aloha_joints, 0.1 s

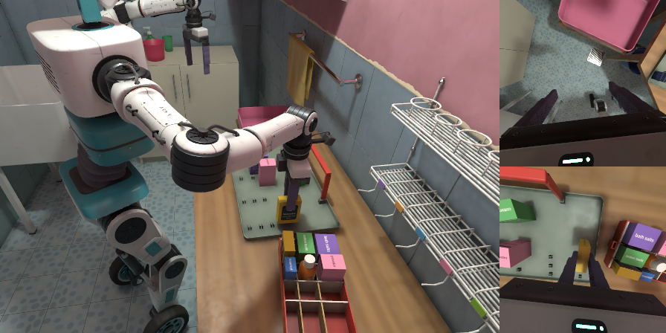R joints 90 97 -100 110 -93 81 46, 323 -506 99, 0 0 -100, -55 -83 0, 25. L joints 96 44 -85 85 -87 99 -138, 521 257 226, 0 0 -100, 0 -100 0, 128. Torso joints 386. Base. Camera -160 -888 687, 52 60 -61, 76 -65 2
[1.668, 0.760, -1.483, 1.484, -1.513, 1.731, -2.408, 1.00, 1.574, 1.700, -1.747, 1.916, -1.632, 1.406, 0.805, 0.20, 0.386, 0.000, 0.000, 0.000]

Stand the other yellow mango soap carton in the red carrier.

[1.660, 0.761, -1.478, 1.488, -1.519, 1.729, -2.406, 1.00, 1.687, 1.773, -1.770, 1.973, -1.627, 1.499, 0.701, 0.16, 0.389, 0.000, 0.000, 0.000]
